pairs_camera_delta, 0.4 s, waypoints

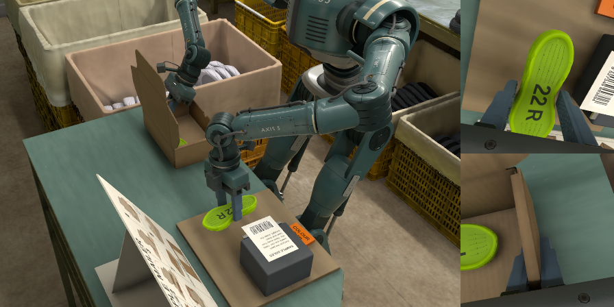R -201 -118 1653, -51 80 32, -48 -57 67, 9. L -1 129 1242, 8 86 51, 59 37 -72, 48. Base. Camera 966, 2 -78 -62

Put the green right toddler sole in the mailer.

R: position x=-3 y=+3 z=+5 rotation rx=+1.5 ry=-1.0 rz=+2.0 grip=-8 | L: position x=-49 y=-16 z=-36 rotation rx=+0.7 ry=-9.5 rz=-7.1 grip=-3 | base forward=+0 left=+0 turn_left=+0.0
